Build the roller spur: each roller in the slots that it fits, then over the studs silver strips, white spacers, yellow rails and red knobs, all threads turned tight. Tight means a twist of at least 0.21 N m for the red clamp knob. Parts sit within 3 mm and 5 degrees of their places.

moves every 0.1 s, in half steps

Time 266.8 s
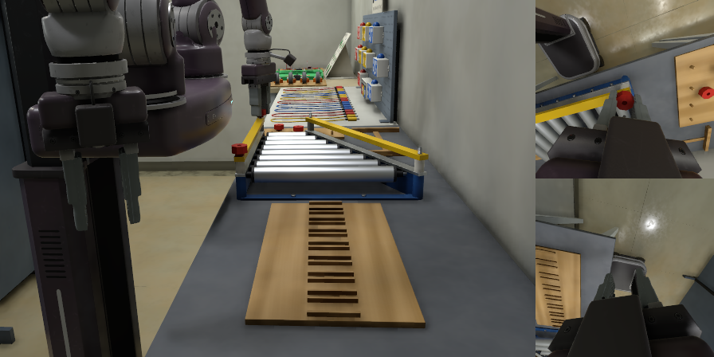C516 R457546375500600499405500468040e454430412 L493556596501600500563499577029e478437568

L500500502500610500500
L500500502500610500500
L500500502502610500500
L501500502502610500500
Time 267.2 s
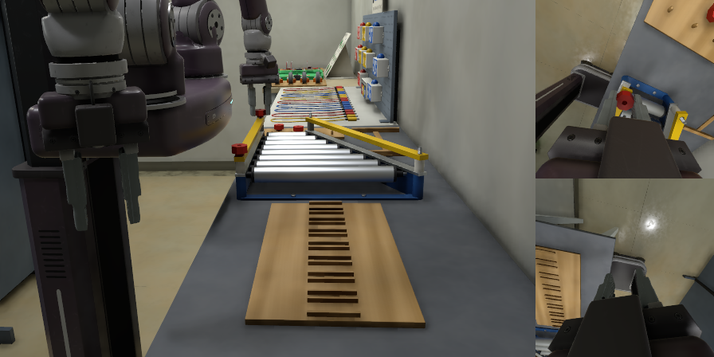C516 R457546375500600499405500468040e454430412 L492556596501600500600499506029e478437568

L501500502500610500500
L501500502500610500500
L503500503502610500500
L503500503502610500500
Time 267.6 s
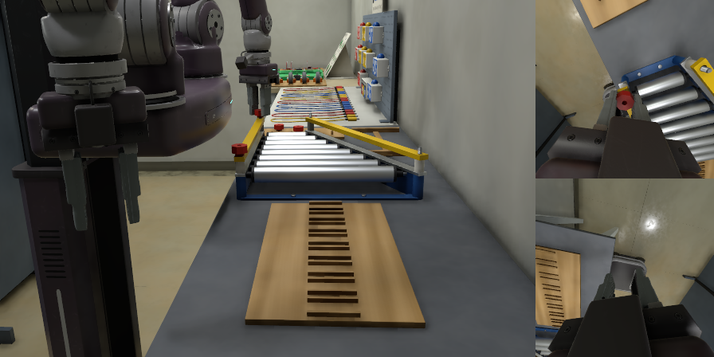C516 R457546375500600499405500468040e454430412 L492556596500600500579500439029e478437568

L503500503500610500500
L503500503500610500500
L504500501502610500500
L504500501502610500500
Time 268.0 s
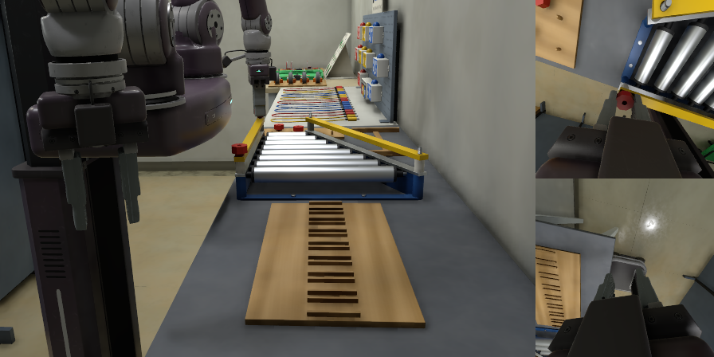C516 R457546375500600499405500468040e454430412 L492556596500600500499500400029e478437568

L504500501500610500500
L504500501500610500500
L504500499500610498500
L504500499500610498500
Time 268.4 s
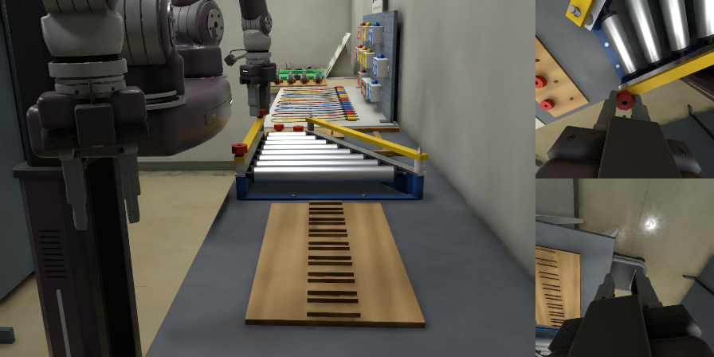C516 R457546375500600499405500468040e454430412 L492556596500600501426500432029e478437568

L504500499500610500500
L504500499500610500500
L502500499500600500500
L502500499500584500500
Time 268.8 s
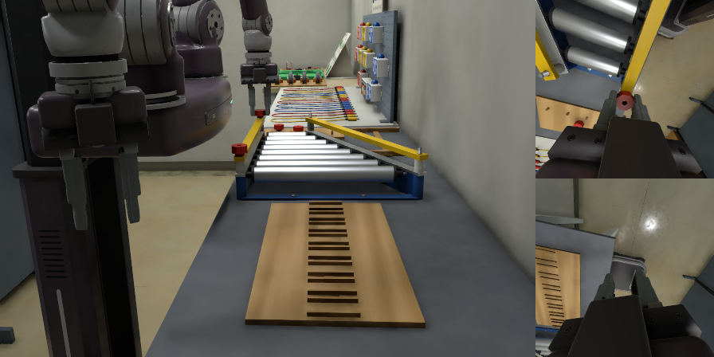C516 R457546375500600499405500468040e454430412 L492556596500600501400500502029e478437568

L502500499500556500500
L502500499500526500500
hold
hold
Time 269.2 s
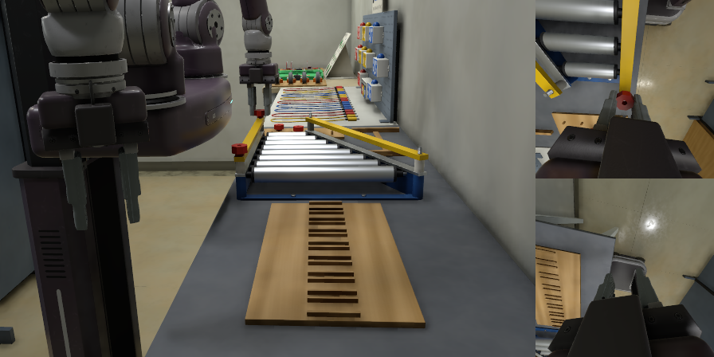C516 R457546375500600499405500468040e454430412 L492556596500600501402500521029e478437568

L500500498500500500510
L500500498500500500508
hold
hold
